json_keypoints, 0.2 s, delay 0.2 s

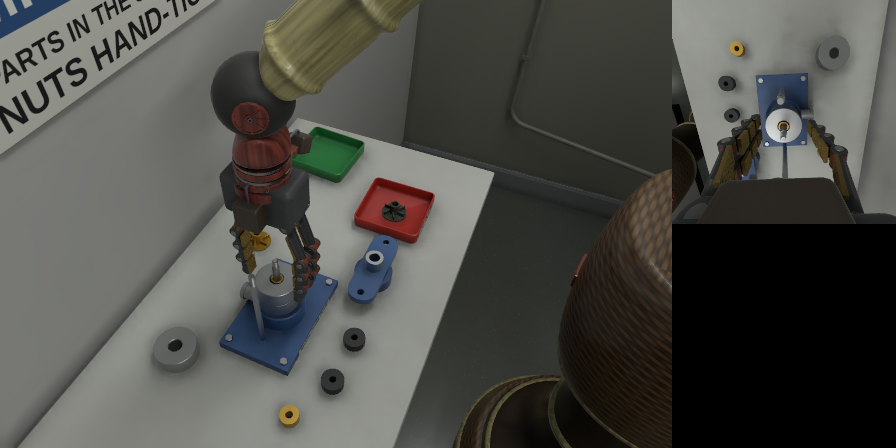R 545 380 106, 0 1 -100, 98 18 0, 74. Camera 229 692 670, 39 -56 -73, -82 -57 0
{"arm": {"points": [544.6, 379.4, 226.1, 498.7, 371.7, 106.1, 590.8, 388.6, 106.2]}}

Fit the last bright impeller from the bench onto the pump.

{"arm": {"points": [553.5, 370.7, 303.5, 527.9, 367.1, 183.3, 580.7, 376.8, 183.8]}}
